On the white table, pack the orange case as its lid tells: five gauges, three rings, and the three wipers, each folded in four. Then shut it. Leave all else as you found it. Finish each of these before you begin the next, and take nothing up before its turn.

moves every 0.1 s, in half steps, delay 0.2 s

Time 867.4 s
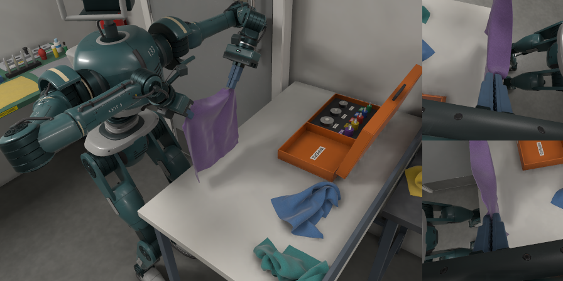C538 R469651471537579549581499441003e395611392 L500651509460579454425501566002e512627606

hold
L501500502500498500500
hold
hold
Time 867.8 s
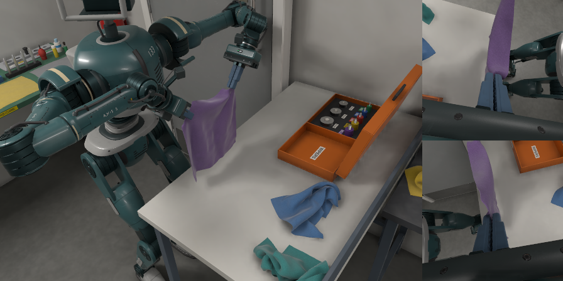C538 R469651470540577550578500437003e393612391 L500651508459577450422500563002e510627608

hold
hold
hold
hold
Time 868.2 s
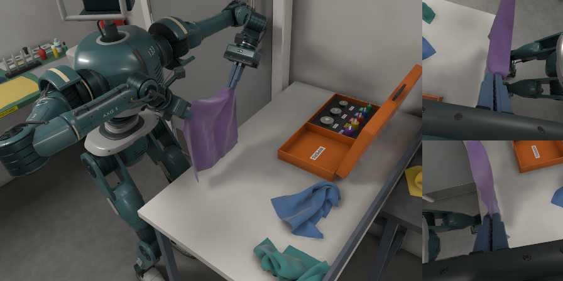C538 R469651470540577550578500437003e393612391 L500651509460577450422500562002e510627608

hold
R490506506 L488504507
R479512512e490496499 L477512513500502500500
R472522516501502497500e486498499 L471522514498500501500
R476530514500506500500 L475530512500496500500
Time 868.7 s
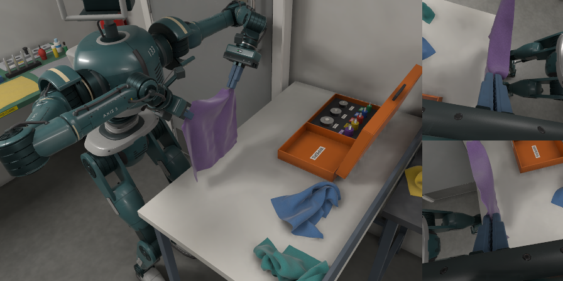C538 R468652471540577550578501437003e392612391 L499652509460577450422500562002e509627609

R495538498499510503500 L495536498502490499500
R518542483498516504500 L516540484503484498500
R530542476498518504500 L527540475503482498500
R532538475497518502500 L530540476503482498500
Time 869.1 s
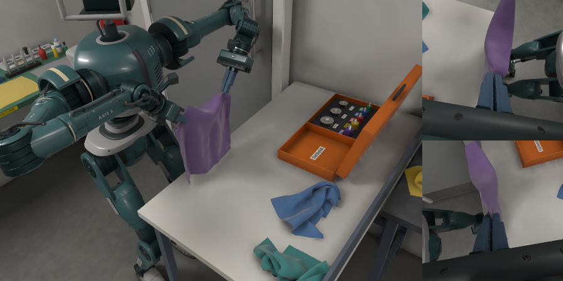C538 R465659472543577547574500433003e392613391 L495659510462577448419500558002e506627612

R529538474497518502500 L530538476503484498500
R529538474498518504500 L530538476503484498500
R531538473498518504500 L530540476503482498500
R530540476498516504500e519508501 L530538476503482498500
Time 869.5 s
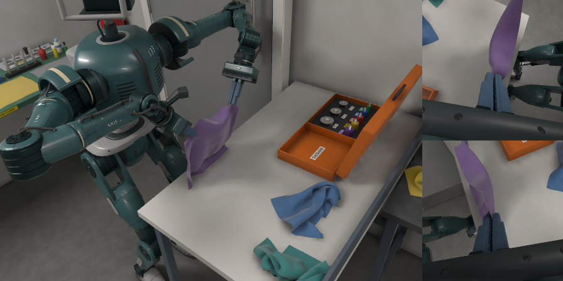C538 R471667468547579540565500424003e394615391 L501667506469579446413499549002e508628610

R530538476497516502500 L530538476503482498500
R529536474497518502500 L530538476505482497500
R529538474498518504500 L530538476504482495500
R531538473498518504500 L532536475502484496500
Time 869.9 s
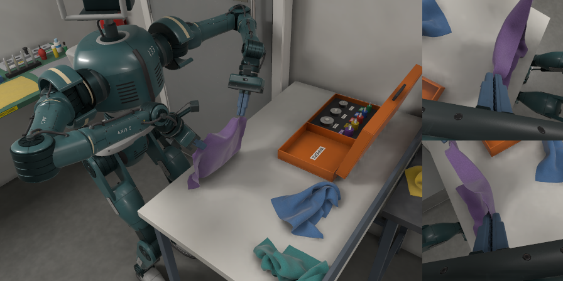C538 R477675462549581533555500417003e399617391 L508675500477580445407499537002e512630605

R532536475497516506500 L532536475506486499500e523504468
R533534472496514509500 L534534474512486498500e527508459
R533532472496512514500 L534530474514486497500e527512455
R534530474496512514500 L531532473513486499500e525514451
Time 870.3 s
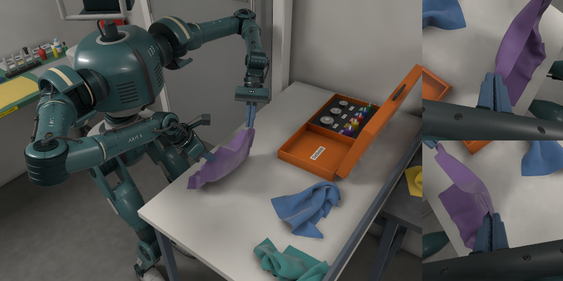C538 R485685456549584524543500410003e406622393 L516685494486584447403499524002e518633597

R534532474495512512500 L533532472513488499500e525510454
R533532472495512512500 L534532474512488498500
R529530474495512512500 L532530475512488498500
R517516486497508506500 L519518485
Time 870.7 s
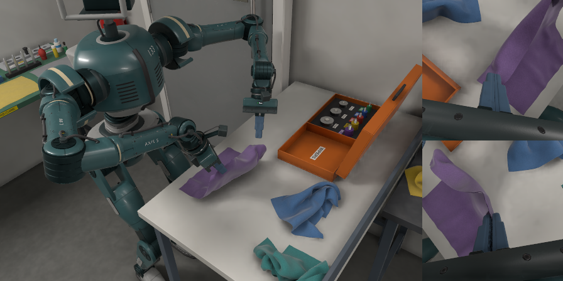C538 R493692450543589517534501406003e414623396 L523692488492589455401498514000e524636586

L504504495502498499500
hold
R500498500
hold
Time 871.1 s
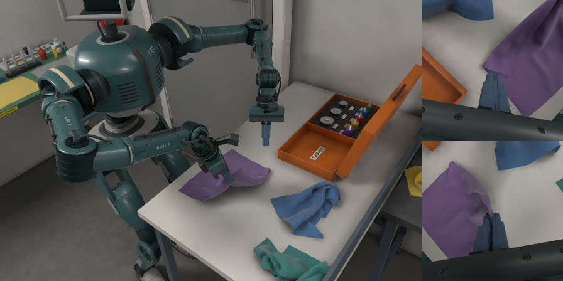C538 R496695447539591513530501404003e416624397 L526695485494591459400498510000e525637583

R500500500 L500500500
hold
R500502500500498500500 L500500500500502500540
R498504501501492497500 L497500499503506498540
R497504502502484496500 L494500497505512497540
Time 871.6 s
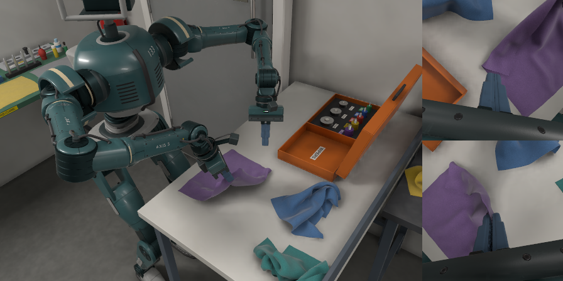C538 R496695448540591513530501405003e416624397 L526695485495591458401499510000e525637583

R498506504503476494500 L493500495509520495534
R498508504505472493500 L493500495509524492500
R496510505507472492500 L491500496509526492500
R496508505504470491500 L492500498510526494500
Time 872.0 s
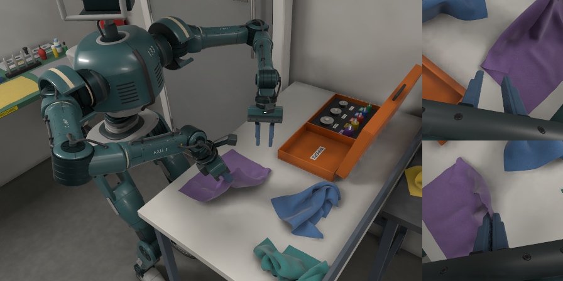C538 R495696448540589521543501410003e414626396 L525695485493593464402501521034e526637580

R496510505504470491500 L491500496510524494500
R496510505505470493500 L493500495508524493500
R494510506505470493500 L491498496508524493500
R494508506505470493500 L492498498510524494500
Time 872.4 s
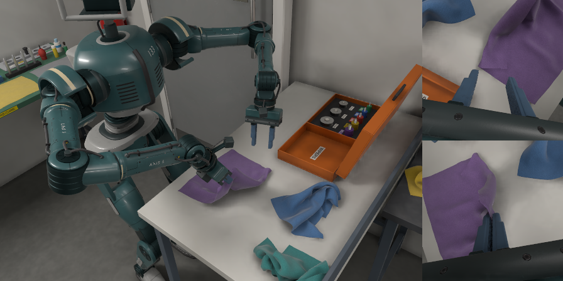C538 R494698449540586533562501422003e410630394 L523695484492596472408504539046e528636575

R494510506502470495500e501514502 L493500495510526494500
R494512506498470497500 L493500495509526492500
R494512506496470500500 L494498497509524492500
R491514505493470504500 L493498495509524492500
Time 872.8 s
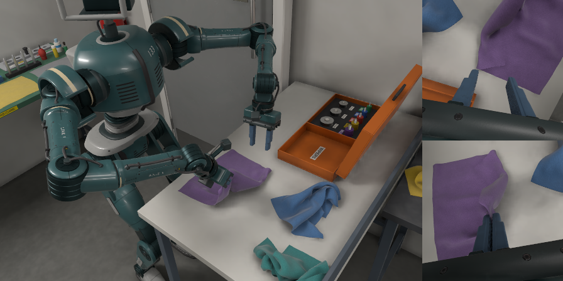C538 R493700450535583544578500438003e409634394 L521695483492598481418504557046e529636569

R491514505491470505500 L493500495510524494500
R492514507490470503500 L494500497510524494500
R492514507490470503500 L494498497508524493500
R494514506490470503500 L493498495508524493500
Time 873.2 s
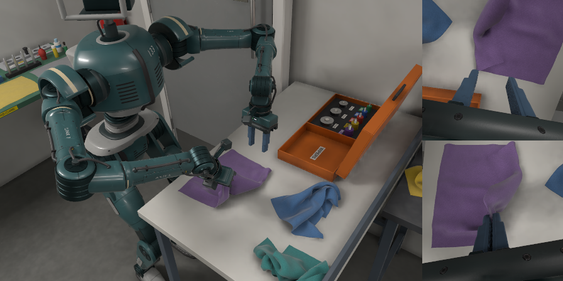C538 R491703451523586546590499457003e412637395 L520694482494599489430503571046e530635563

R494514506490470503500 L493498495510526494500e503486473
R493514504491472505500e526496513 L495498496510524494500
R495510503493478504500 L495498496506518494500
R498504504497486502500 L496500498504510495500
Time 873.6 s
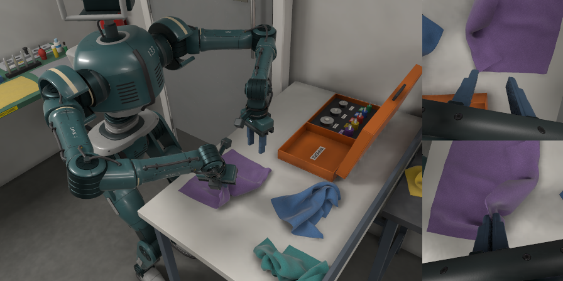C538 R490707453510589543598499479003e417638398 L518694481498600497445501584046e531633557

R498504501498494501500 L497502499502504499500
L500500500
R500500500
L500500500500500500500
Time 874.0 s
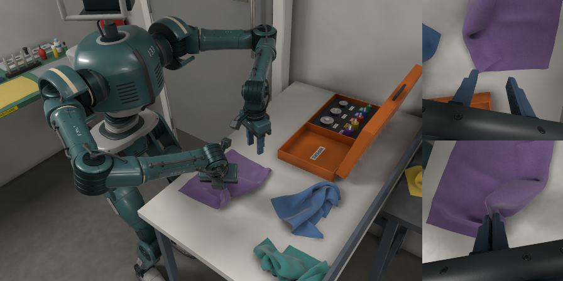C538 R489708453505591542599500488003e420637400 L517694480500600500451500587046e531632554

L500502500
L501512497
L502524495
L500536491
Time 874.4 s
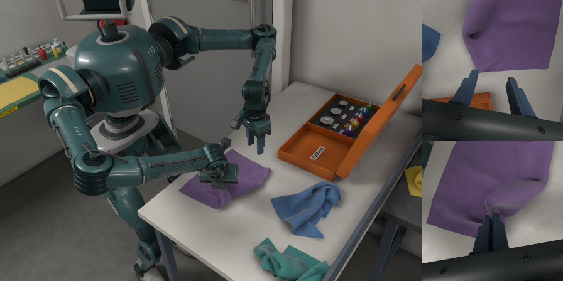C538 R489708453505591542599500488003e420637400 L518694480500600500451500587046e531632554

L501542490
L501544490
L501544490
L502546492
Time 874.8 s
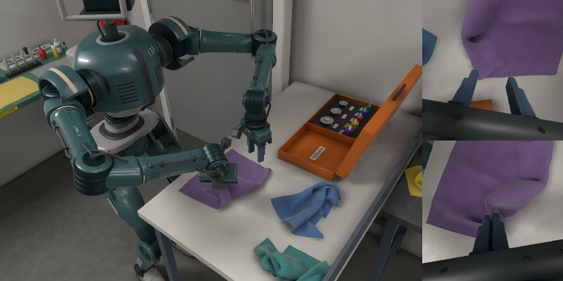C538 R489708453505591542599500488003e420637400 L518702478500600500451500587046e531636552

L501546493
L501546497
L499542498
L500532500
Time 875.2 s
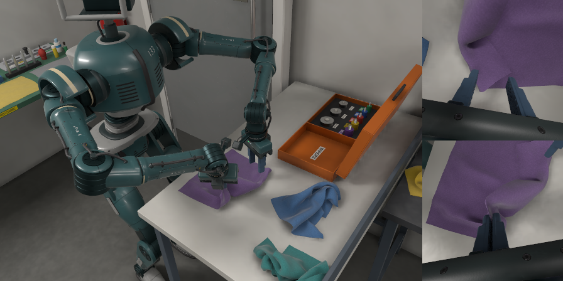C538 R489708453505591542599500488003e420637400 L518712477500600500451500587046e530641550

L500520500
L500508500
L500502500
hold
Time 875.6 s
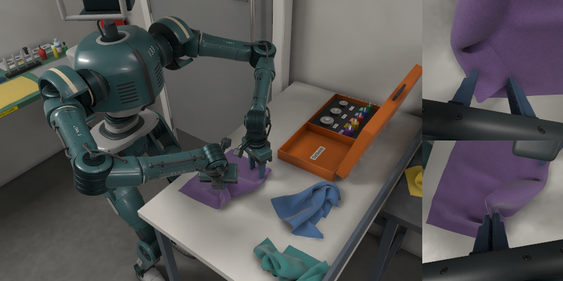C538 R489708453505591542599500488003e420637400 L518719477500600500451500587046e529644549

hold
L500500500
L500502500
L500504500
L500504500
L500504500
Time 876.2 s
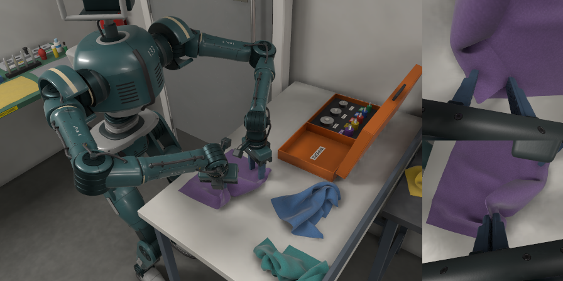C538 R489708453505591542599500488003e420637400 L518719477500600500451500587046e529644549

L500506500
hold
hold
hold
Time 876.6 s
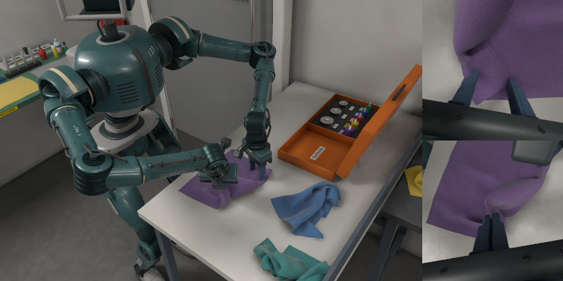C538 R489708453505591542599500488003e420637400 L518720477500600500451500587046e529645549

L500502500500498500490
L500504500500498500490
L500504500500500500490
L500504500500500500490
L498506501500500500490
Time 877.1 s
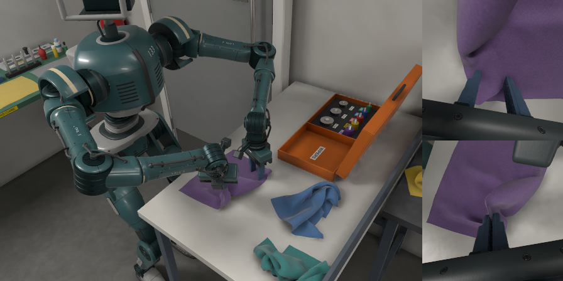C538 R489708453505591542599500488003e420637400 L518720477500600500450500587036e529645549

L498506501502500499490
L499504503502500499490
L501504502500500500491
L501504502500500500492
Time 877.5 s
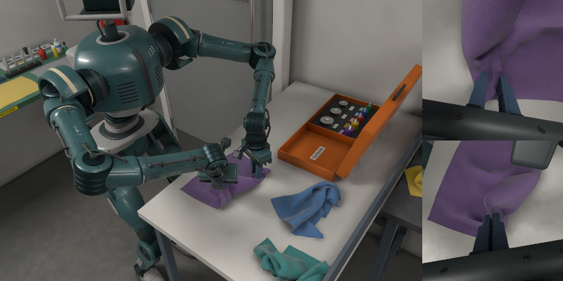C538 R489708453505591542599500488003e420637400 L518720477501600500450500587016e529645548

L500506500
L500506500501500502495
L500504500
hold
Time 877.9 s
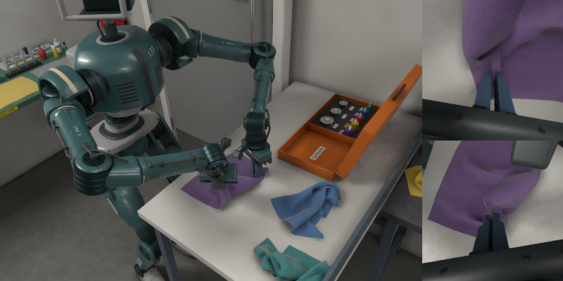C538 R489708453505591542599500488003e420637400 L518720477501600500450500587004e529645548

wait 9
L499498503
L498492504
L495482503
L495474503
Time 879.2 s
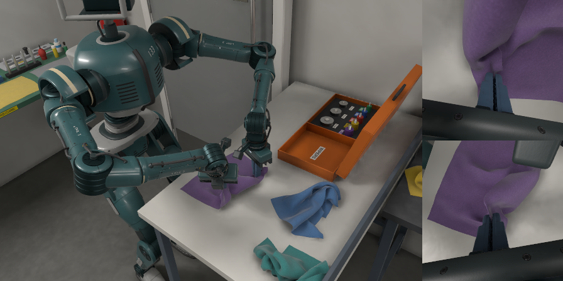C538 R489708453505591542599500488003e420637400 L518720477500600500450500587002e529645548

L496472505
L496476505
L497480502
L498486501
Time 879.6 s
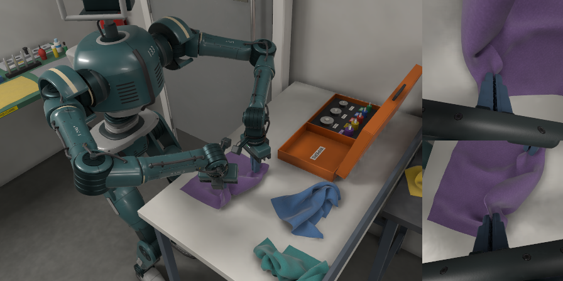C538 R489708453505591542599500488003e420637400 L517715478500600500450500587002e529643550

hold
hold
hold
R491500500496498500500 L496498505499508503500
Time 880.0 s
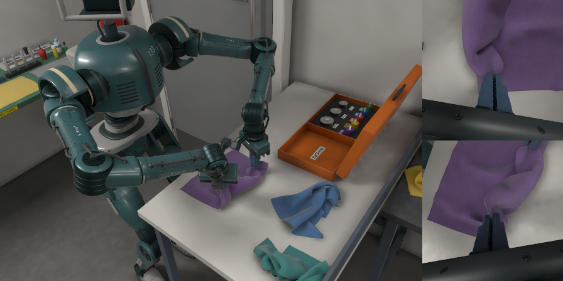C538 R489708453505591542599500488003e420637400 L517712478500600500450500587002e530642550

R482500501491498500500 L491494512497516506500
R474500503488498500500 L488490516495522512500
R468500504487496501500 L485488518496528514500
R467502503485494502500 L484490521496530514500
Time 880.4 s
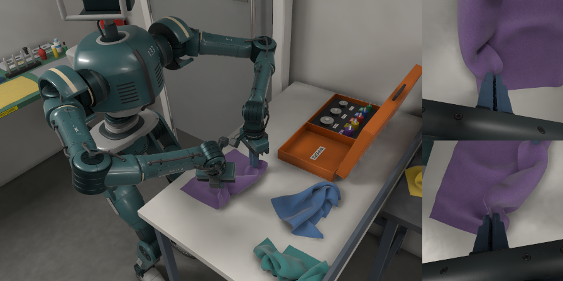C538 R486708453505593538599500489003e420636399 L515711480497600499457500591002e530642552

R468502504483494503500 L482490521496530514500
R468504509483496503500 L484490521496530514500
R469506511485496502500e509476504 L484494521496528514500
R472510511485496502500e510482506 L482498521497524511500
